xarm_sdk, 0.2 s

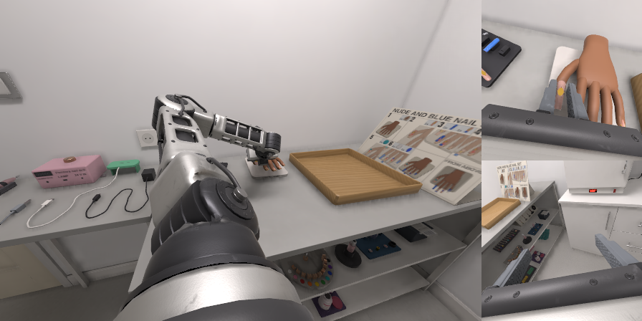R 379 -301 242, 76 49 -42, 55 -84 0, 110. L 259 696 79, 3 77 -64, 100 -4 0, 19. Base. Head 78 27. Camera 59 90 395, 19 87 -45, 98 -21 0
right.set_servo_cartesian([378.8, -300.8, 241.9, 179.9, -65.0, 33.2])
right.set_gripper_position(850)
left.set_servo_cartesian([258.7, 695.6, 78.5, 179.9, -50.0, 87.6])
left.set_gripper_position(143)
base.move(0.0, 0.0, 0.0)
head.move(77.9, 27.0)

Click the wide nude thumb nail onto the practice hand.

right.set_servo_cartesian([379.1, -300.8, 241.6, 179.9, -65.0, 33.2])
left.set_gripper_position(0)
base.move(0.1, 0.0, 0.0)
